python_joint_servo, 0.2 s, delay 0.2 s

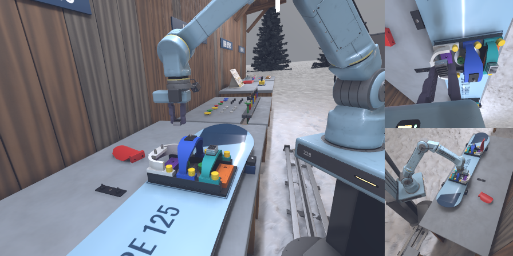R joints -7 38 -29 91 3 64 -101, 600 -115 181, 1 -1 -100, -82 58 -2, 21. Torso joints 567. Base. Camera 715 425 325, -25 -92 -30, -96 28 -7
arm.servo_j([-0.119, 0.671, -0.504, 1.593, 0.060, 1.122, -1.758])
arm.gripper.move(0.021)
torso.move(0.567)
base.move(0.000, 0.000, 0.000)

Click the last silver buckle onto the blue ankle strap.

arm.servo_j([-0.312, 0.593, -0.554, 1.641, 0.034, 1.169, -1.565])
arm.gripper.move(0.013)
torso.move(0.569)
